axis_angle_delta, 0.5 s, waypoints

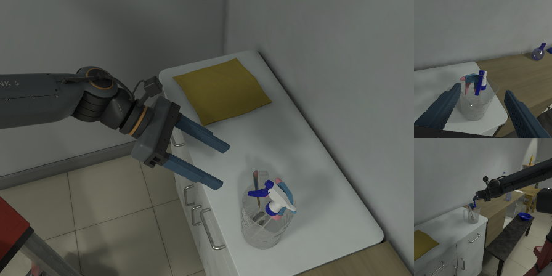R 441 419 273, 82 20 -54, 26 -96 4, 80. Camera 594 41 869, -27 56 -78, 90 43 0

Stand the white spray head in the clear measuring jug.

done
